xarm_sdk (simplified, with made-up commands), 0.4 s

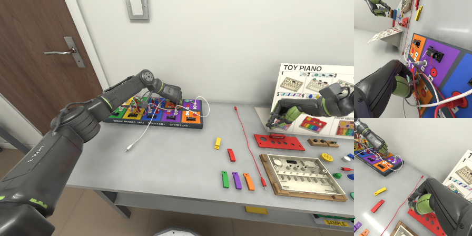R 472 -291 134, -8 36 -93, 97 23 0, 0, tips 13 39 123, 19 49 125, 6 43 68, -10 41 61, -21 40 55. L 683 68 50, 56 -13 -82, 21 98 -1, 0, tips 14 -37 123, 16 -60 125, 6 -44 68, -10 -40 61, -22 -40 54. Base. Head 6 42. Camera 105 6 469, 74 8 -67, 10 -100 0
right.set_servo_cartesian([471.9, -291.1, 133.9, 180.0, -21.4, 103.2])
right.set_gripper_position(0)
right.move_thumb(13.3, 38.9, 123.3)
right.move_index(19.0, 49.3, 125.1)
right.move_middle(6.3, 43.5, 67.9)
right.move_ring(-9.5, 40.7, 60.7)
right.move_little(-21.5, 39.8, 54.7)
left.set_servo_cartesian([683.2, 68.0, 50.1, -179.2, 35.2, 168.0])
left.set_gripper_position(0)
left.move_thumb(14.0, -37.3, 122.9)
left.move_index(15.9, -60.4, 124.8)
left.move_middle(6.3, -44.0, 67.9)
left.move_ring(-10.0, -40.3, 60.9)
left.move_little(-21.6, -40.2, 54.2)
base.move(0.0, 0.0, 0.0)
head.move(5.7, 42.0)

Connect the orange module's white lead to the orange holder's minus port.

right.set_servo_cartesian([471.7, -291.0, 134.2, 180.0, -21.4, 103.2])
right.set_gripper_position(3)
right.move_thumb(13.9, 42.4, 122.1)
right.move_index(19.1, 52.1, 125.0)
right.move_middle(6.3, 43.5, 68.2)
right.move_ring(-9.6, 40.8, 61.1)
right.move_little(-21.2, 39.9, 55.1)
left.set_servo_cartesian([657.7, 74.4, 95.1, -179.5, 35.1, 168.0])
left.set_gripper_position(101)
left.move_thumb(14.7, -27.9, 124.6)
left.move_index(14.3, -64.7, 125.3)
left.move_middle(6.6, -43.6, 74.3)
left.move_ring(-10.1, -40.6, 64.8)
left.move_little(-21.0, -39.6, 58.3)
base.move(-0.1, 0.2, 0.0)
